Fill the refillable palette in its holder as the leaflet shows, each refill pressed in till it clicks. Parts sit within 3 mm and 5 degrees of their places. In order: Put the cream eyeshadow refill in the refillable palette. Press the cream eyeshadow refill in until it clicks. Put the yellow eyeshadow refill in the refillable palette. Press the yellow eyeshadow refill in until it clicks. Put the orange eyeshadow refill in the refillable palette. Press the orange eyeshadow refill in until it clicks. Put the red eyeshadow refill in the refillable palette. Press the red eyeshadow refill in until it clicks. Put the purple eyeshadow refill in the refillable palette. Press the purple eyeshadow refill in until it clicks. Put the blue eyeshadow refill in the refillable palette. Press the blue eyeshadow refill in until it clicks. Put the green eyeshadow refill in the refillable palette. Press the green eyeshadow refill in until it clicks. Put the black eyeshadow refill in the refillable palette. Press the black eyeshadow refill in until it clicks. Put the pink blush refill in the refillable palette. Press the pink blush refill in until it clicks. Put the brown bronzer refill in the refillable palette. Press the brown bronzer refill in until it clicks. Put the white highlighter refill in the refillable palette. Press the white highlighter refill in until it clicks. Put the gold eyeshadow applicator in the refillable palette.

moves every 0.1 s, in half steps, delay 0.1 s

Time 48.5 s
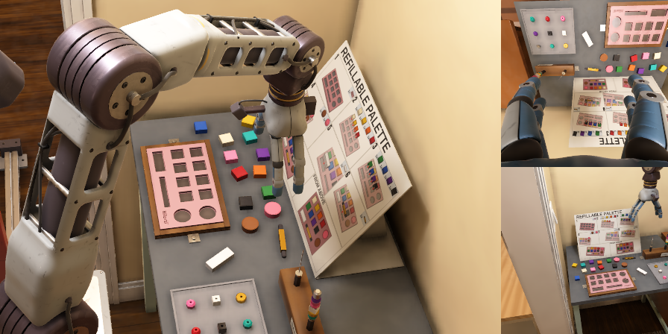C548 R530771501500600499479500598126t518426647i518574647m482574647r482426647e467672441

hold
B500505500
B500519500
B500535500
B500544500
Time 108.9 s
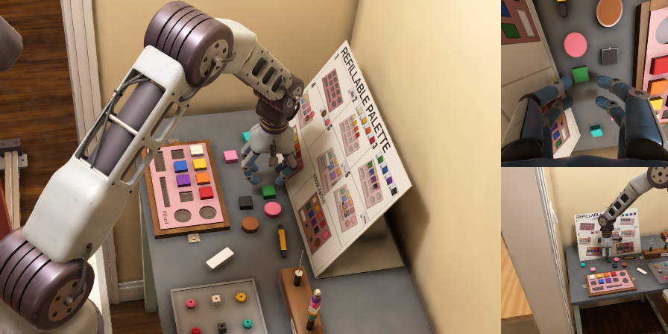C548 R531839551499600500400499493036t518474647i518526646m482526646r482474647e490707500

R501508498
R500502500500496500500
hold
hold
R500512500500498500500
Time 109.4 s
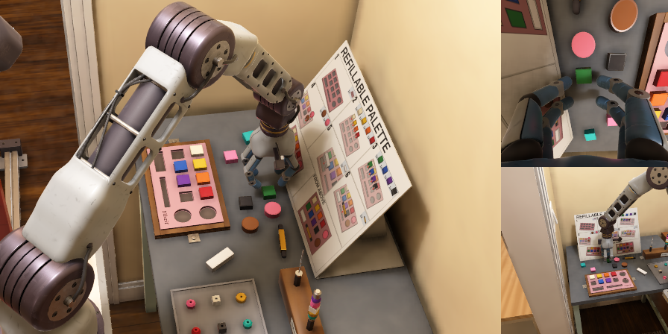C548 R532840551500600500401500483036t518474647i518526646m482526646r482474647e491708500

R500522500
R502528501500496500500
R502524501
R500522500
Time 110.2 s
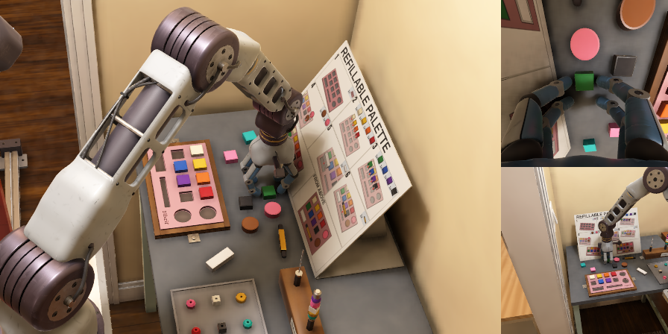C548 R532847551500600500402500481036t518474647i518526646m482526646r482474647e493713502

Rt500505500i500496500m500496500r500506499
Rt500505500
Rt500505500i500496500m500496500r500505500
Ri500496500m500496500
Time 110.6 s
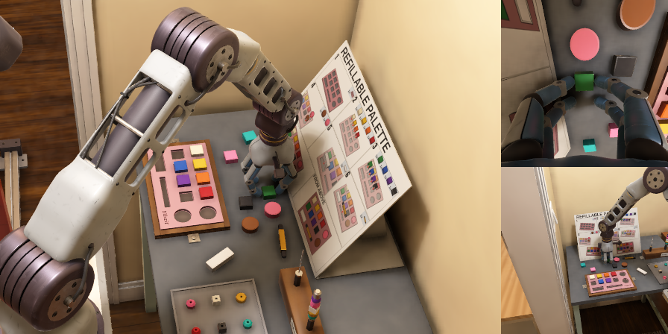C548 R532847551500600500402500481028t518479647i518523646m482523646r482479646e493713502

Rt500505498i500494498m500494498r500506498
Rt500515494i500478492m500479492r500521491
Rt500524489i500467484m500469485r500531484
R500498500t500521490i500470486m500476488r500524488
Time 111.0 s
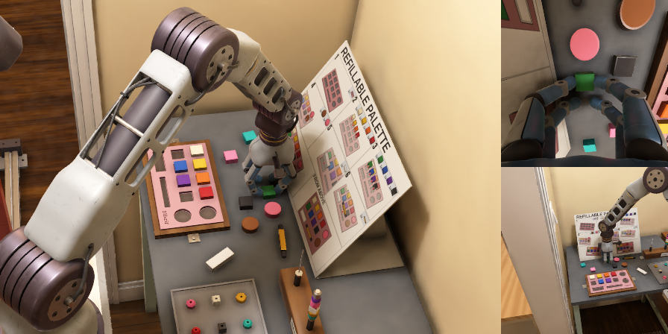C548 R532847551500600500402500481023t518481646i518520646m482510642r482492642e493713502

R497486500t500520492i500473489m500488495r500512495
R492472504t500516494i500478492m500493498r500507498
R474456512501500498500t500513496i500482494m500497500r500503500
R454448521503500500500t500510497i500485495m500499500r500500501
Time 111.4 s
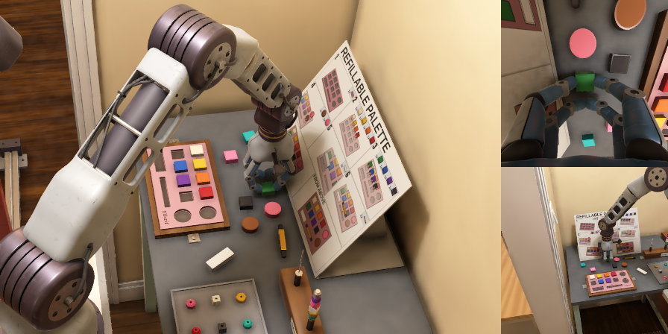C548 R531843551500600500402500481022t518482646i518520646m482507642r482495641e492711502

R431450533504500501500t500507498i500489497m500503501r500497502
R416460539504500501500t500506498i500492498m500505502r500495502
R406474544506498502500t500505498i500494498m500507502r500493502
R403482545506498502500t500504499i500495499m500507502r500493502
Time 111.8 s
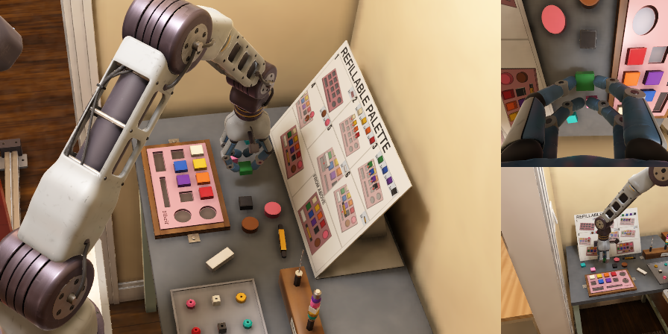C548 R516833558500600503402501481024t518481647i518521646m482510644r482492644e482703501

R403494545506500502500t500503499i500496499m500506502r500494502
R401498545506500502500t500502499
R405508543507500504500t500503499
R410514540509498502500t500504499i500494498m500499500r500501500
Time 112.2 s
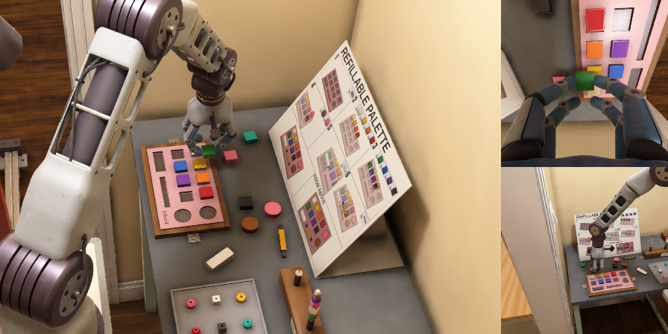C548 R496832567499600507402500480025t518481647i518522647m482517646r482485646e471700504

R428520534t500506498i500491497m500496498r500504498
R444524527506500502500i500490497m500495498
R467524514506500502500i500491498m500497499r500503499
R484518507i500492498r500501500
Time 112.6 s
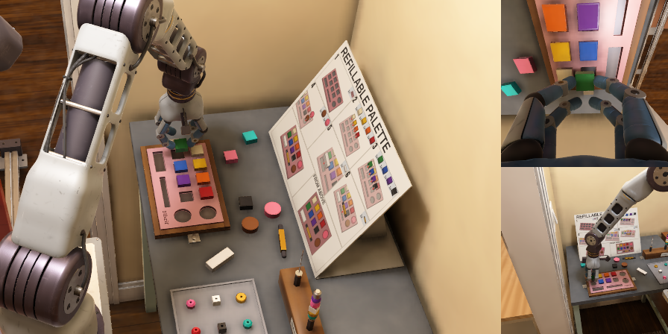C548 R482837574498599512402500480024t518481647i518521646m482513644r482488644e464701509

R496510502
R499504502502500501500t500505499m500501501r500499501
Rt500504499i500494498m500502501r500498501
R500500500m500503501r500497501
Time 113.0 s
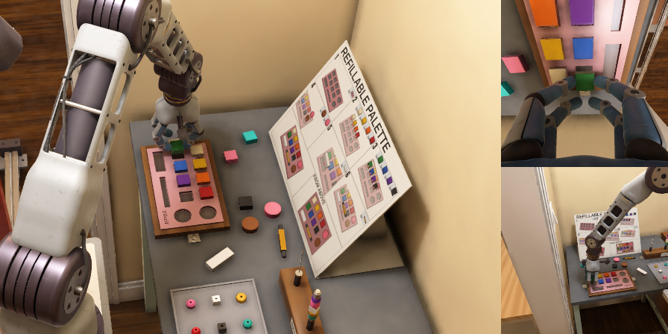C548 R481838574497599513402500480024t518481647i518521647m482514645r482488645e463702510

Rt500503499i500496499m500504501r500497501
R501506498i500497499r500497501
R504514498t500502499r500497500
R504516498i500496499
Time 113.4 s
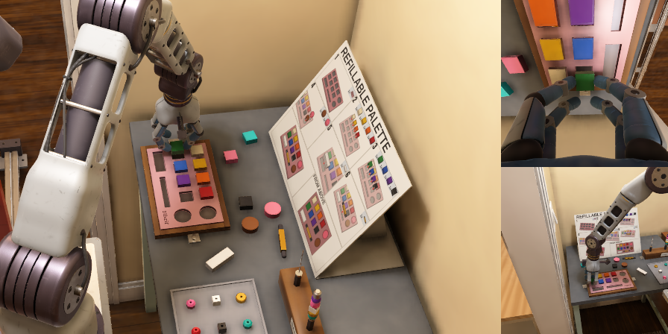C548 R481839574497599513402500480025t518481647i518522647m482517646r482485646e463702510

R501514498t500504499i500494499m500499500r500501500
R500508500t500507498i500490497m500495498r500506498
R501506498t500510496i500486495m500490496r500510496
R501502496t500509497i500487496m500492497r500508497
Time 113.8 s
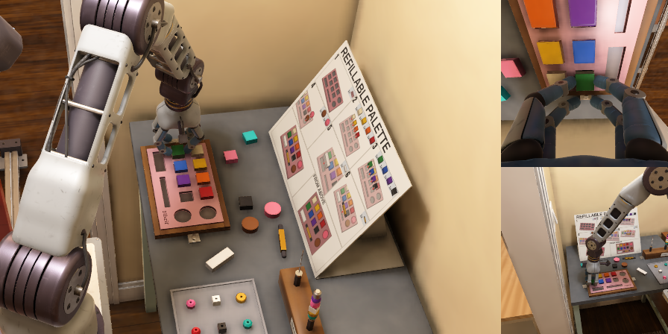C548 R481842574497599513402500480024t518481647i518521647m482515645r482487645e464704511

Rt500506498i500491497m500498499r500502499
R500502497t500502500i500497500m500503502r500497502
Rt500499500i500501500m500506502r500495502
Rr500495502
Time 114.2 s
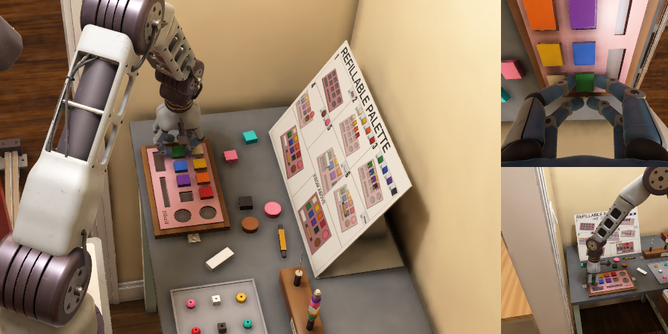C548 R481842573497599513402500480025t518481647i518521647m482511644r482491644e464704511

Rt500499500i500501500m500504501r500496501
Rt500499500i500501500m500503500r500497500
Rt500497500i500503500m500504500r500496500
Rt500496500
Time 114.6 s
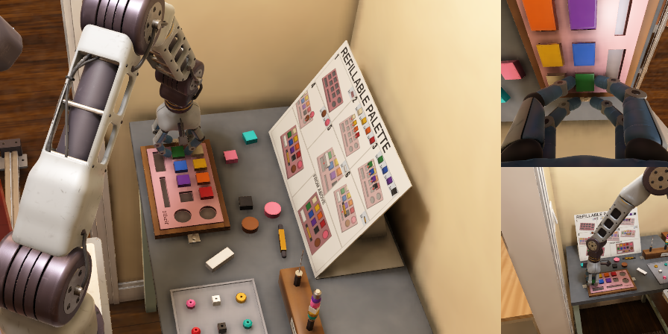C548 R481842573497599513402500480027t518480647i518523647m482516645r482486645e464704511

Ri500503500
Rt500496500
Ri500502500
Rt500496501
Rt500495501
hold
Ri500499500
R503498500t500495502
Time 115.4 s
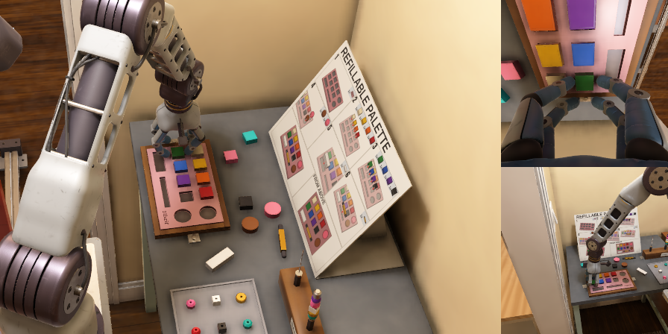C548 R481842573497599513402500480032t518478646i518526646m482519645r482483645e464704511

R503494500t500494502
R500486500i500499500
R494480501i500498500
R486480499i500498500
R476490498t500501500i500498500m500502501r500497501
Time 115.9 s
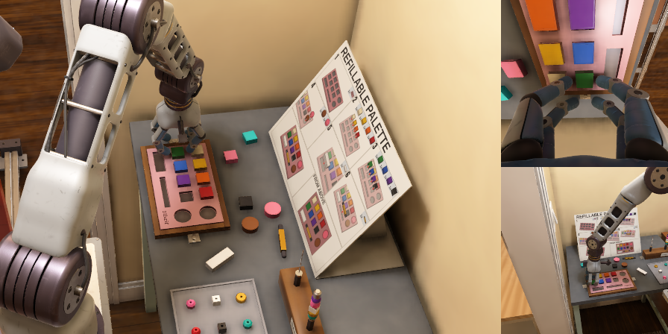C548 R481840573497599514402500480035t518474648i518525646m482519645r482483645e464703510

R468498497t500504499m500503501r500495501
R474508500
R486512499m500503501r500496501
R494518501
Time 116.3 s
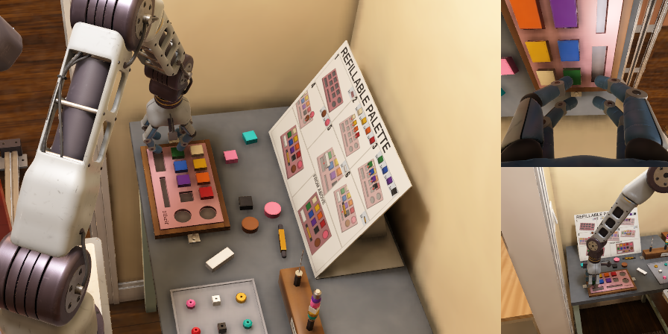C548 R476839573497599513402500480031t518476647i518523646m482521646r482480646e460701510

R497518500
R500522500
R497526500
hold
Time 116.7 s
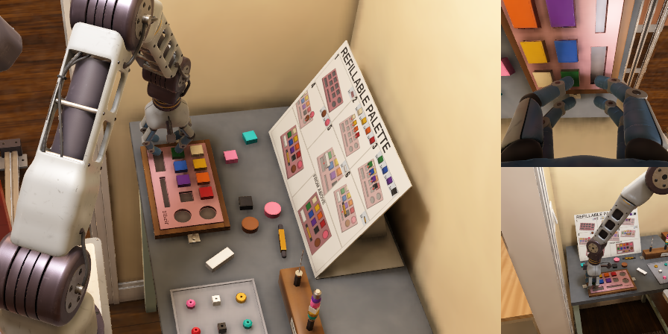C548 R475841573498599514402501480030t519478646i518523646m482523646r482478646e460702511

Rt500499502
hold
Rt500498503
R495520496
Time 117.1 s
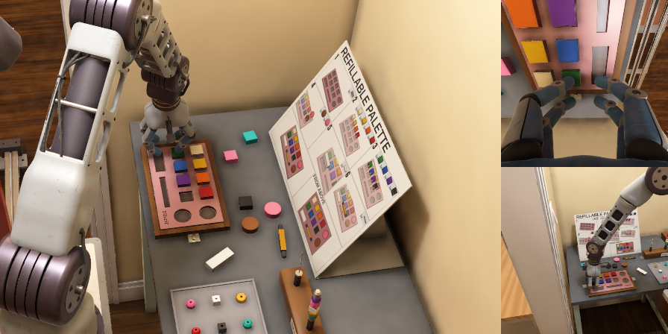C548 R476841573500599513402502480029t519478645i518523646m482523646r482478646e460703511

R499508494t499498503
R506494489t499495503i500503500m500503500r500497500
R523478475501502506500t499494502r500496500
R544462459497502503500t500494501m500503500
